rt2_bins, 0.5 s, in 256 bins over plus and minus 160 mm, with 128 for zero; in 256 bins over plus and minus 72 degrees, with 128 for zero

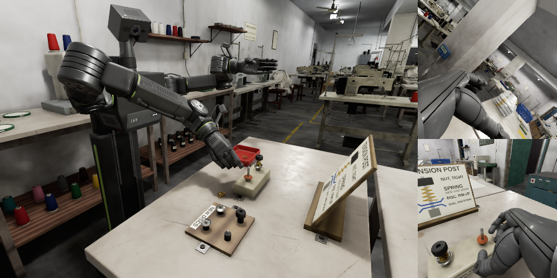R 630 -126 72, 53 39 -75, 62 -79 3, 20, tips 13 17 91, 14 62 91, 5 36 62, -8 33 55, -18 32 50. L 572 190 338, 85 -52 0, -52 -85 -2, 81, tips 13 10 103, 18 -89 104, 3 -90 105, -11 -90 102, -24 -88 86. Base. Camera 841 -642 348, -49 80 -34, 85 52 0

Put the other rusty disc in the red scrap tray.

0 144 128 109 129 126 128 191 128 128 128 128 128 128 128 128 128 128 128 128 128 128 128 128 128 128 128 128 128 0 128 128 128 128 128 128 128 128 128 128 128 128 128 128 128 128 128 128
